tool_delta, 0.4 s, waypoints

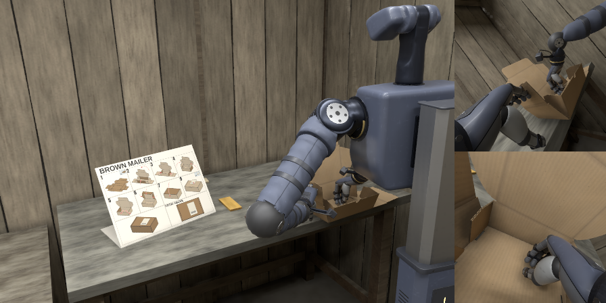R 438 704 1494, -16 99 -3, -34 -3 94, 8, tips 15 35 125, 21 59 126, 4 57 125, -13 60 122, -28 61 109. L 288 632 1327, 23 73 65, -25 69 -68, 85, tips 15 3 124, 21 -96 126, 4 -98 126, -13 -97 122, -28 -96 106. Base. Camera 1522, -1 30 96, 100 4 0

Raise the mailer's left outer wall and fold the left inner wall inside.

R497498516503501500513t500500500m499526508r500501501l500500500 L505483502495505503501t500500500i501497499m500500500r500500500l500499500 B500500500
